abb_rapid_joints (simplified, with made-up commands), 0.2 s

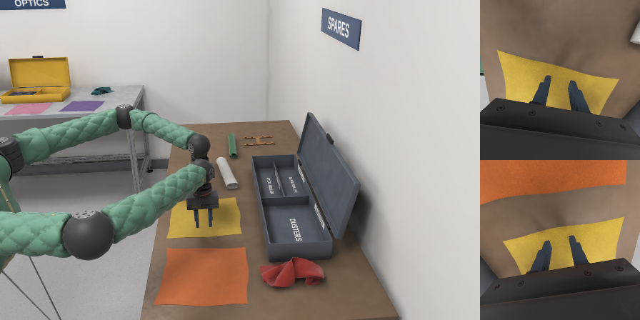R joints 98 21 -100 86 98 -83 -29, 844 31 848, 0 0 -100, -100 -6 0, 35. L joints 94 47 -94 97 92 -89 -38, 828 266 849, 0 0 -100, 100 5 0, 35. Torso joints 499. Base. Camera 928 -1254 1686, 4 91 -42, 100 -5 -2
T_ROB_R: MoveAbsJ [98.2,21.0,-99.9,86.4,97.8,-83.3,-29.0], v10, fine, tool0;
T_ROB_R: g_MoveTo 35.0;
T_ROB_L: MoveAbsJ [94.0,47.5,-93.5,96.7,92.1,-89.0,-38.0], v10, fine, tool0;
T_ROB_L: g_MoveTo 34.8;
Set_torso [498.5];
Set_base [0.0,0.0,0.0];

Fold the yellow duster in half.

T_ROB_R: MoveAbsJ [96.8,21.0,-100.7,86.6,96.5,-81.9,-28.9], v150, fine, tool0;
T_ROB_L: MoveAbsJ [92.4,47.5,-94.2,96.7,90.7,-87.2,-37.6], v150, fine, tool0;
Set_torso [500.4];
Set_base [0.0,-0.1,0.0];
